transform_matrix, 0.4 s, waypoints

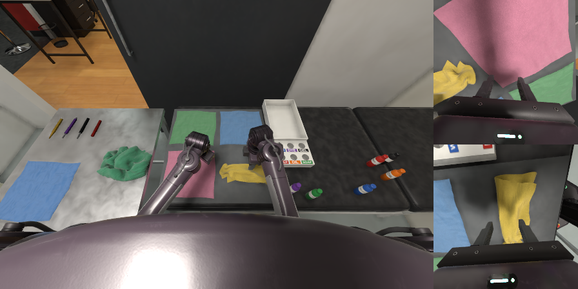R 438 -151 89, -1 0 -100, -100 0 1, 56. L 456 69 89, 22 0 -98, 57 81 13, 52. Base. Camera 123 1 749, 52 1 -85, 1 -100 0
right matrix: 0.002 -1.000 -0.006 0.438 -1.000 -0.002 -0.003 -0.151 0.003 0.006 -1.000 0.089; gripper: 0.056
left matrix: -0.790 0.573 0.216 0.456 0.587 0.810 -0.002 0.069 -0.176 0.125 -0.976 0.089; gripper: 0.052
base: 0.000 0.000 0.000

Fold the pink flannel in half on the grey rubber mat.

right matrix: 0.003 -1.000 -0.006 0.433 -1.000 -0.003 -0.001 -0.110 0.001 0.006 -1.000 0.089
left matrix: -0.961 0.134 0.241 0.456 0.137 0.991 -0.005 0.111 -0.239 0.028 -0.971 0.089; gripper: 0.055
